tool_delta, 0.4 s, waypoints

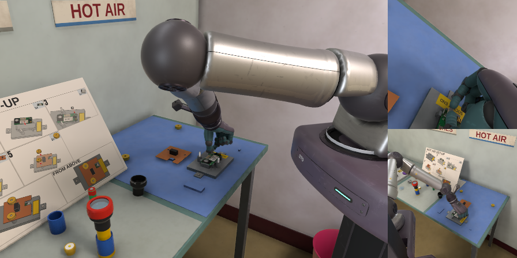R 74 462 837, 0 100 1, 52 -1 85, 0, tips 17 35 107, 19 54 108, 6 43 71, -10 40 63, -21 39 57. Base. Camera 1273, 1 42 91, 100 -2 0

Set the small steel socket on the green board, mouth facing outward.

R501500503501500503501t500502499i500498499m500500500r500500500l500500500 B500500500
